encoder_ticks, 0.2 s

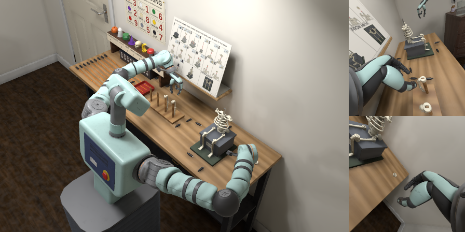R joints 63 106 -57 116 101 -53 41, 483 -385 191, -1 1 -100, 99 16 -1, 14, tips 12 21 104, 13 59 105, 5 37 62. L joints 83 54 -61 51 159 -103 -12, 593 234 180, -37 -18 -91, -43 90 0, 15, tips 13 -20 104, 13 -59 106, 5 -36 62. Torso joints 212. Base. Camera -436 -876 1409, 50 54 -68, 74 -67 1
2768,3256,1398,3373,3202,1448,2512,14,12,21,104,13,59,105,5,37,62,2991,2664,1359,2623,3854,881,1912,15,13,-20,104,13,-59,106,5,-36,62,212,0,0,2048

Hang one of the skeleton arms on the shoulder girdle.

2768,3255,1398,3374,3200,1449,2513,14,12,21,104,13,58,105,5,37,61,2960,2682,1383,2686,3825,912,1924,15,12,-20,104,13,-59,106,5,-37,62,213,0,0,2048
